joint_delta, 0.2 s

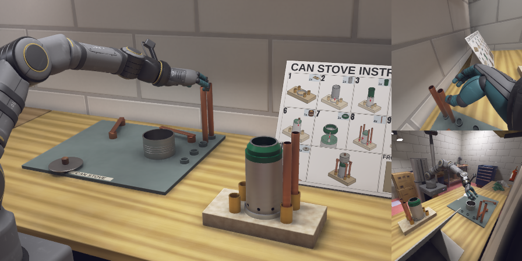R joints -17 50 -28 63 -46 28 147, 747 -81 196, 82 6 -56, 7 -100 0, 32, tips 12 17 105, 18 61 106, 4 62 105. Torso joints 524. Base. Camera -420 -670 573, 83 43 -36, 44 -90 -5

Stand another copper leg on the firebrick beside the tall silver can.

R531563522409519519483501t500500500i500500500m500500500
